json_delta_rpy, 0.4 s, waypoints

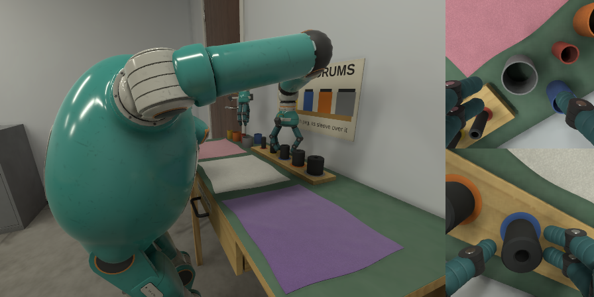R 512 25 921, -1 2 -100, -51 86 2, 44, tips 0 -31 145, 12 30 147, -12 30 147. L 474 309 992, 1 -1 -100, 64 77 0, 69, tips 0 44 145, 12 -43 146, -12 -42 147. Base. Camera 28 -640 1160, 31 91 -28, 94 -33 -5

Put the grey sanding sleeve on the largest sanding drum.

{"right": {"position": {"x": 0.0, "y": 0.0, "z": 13.9}, "thumb": {"thumb_x": 0.0, "thumb_y": 0.4, "thumb_z": -0.1}, "index": {"index_x": 0.0, "index_y": -0.2, "index_z": -0.1}, "middle": {"middle_x": 0.0, "middle_y": 0.1, "middle_z": -0.1}}, "left": {"position": {"x": 0.4, "y": -0.8, "z": -0.2}, "rotation": {"roll": 0.1, "pitch": 0.0, "yaw": 0.3}, "grip": 0.56, "thumb": {"thumb_x": 0.0, "thumb_y": 0.1, "thumb_z": 0.0}, "index": {"index_x": 0.0, "index_y": -0.5, "index_z": -0.2}, "middle": {"middle_x": 0.0, "middle_y": -1.1, "middle_z": -0.6}}, "base": {"forward": 0.1, "left": 0.0, "turn_left": 0.0}}
